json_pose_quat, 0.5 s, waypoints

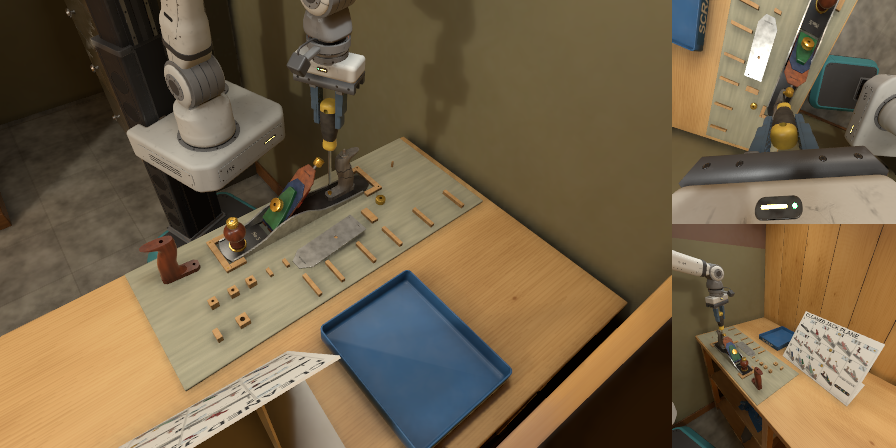R 500 -55 1037, 0 0 -100, -98 -19 0, 31. Camera 893 -594 1510, -38 54 -75, 81 58 1
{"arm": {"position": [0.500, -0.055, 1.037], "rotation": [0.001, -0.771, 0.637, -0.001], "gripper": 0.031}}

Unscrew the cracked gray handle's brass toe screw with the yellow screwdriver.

{"arm": {"position": [0.499, -0.053, 1.035], "rotation": [0.000, -0.263, 0.965, -0.002], "gripper": 0.021}}
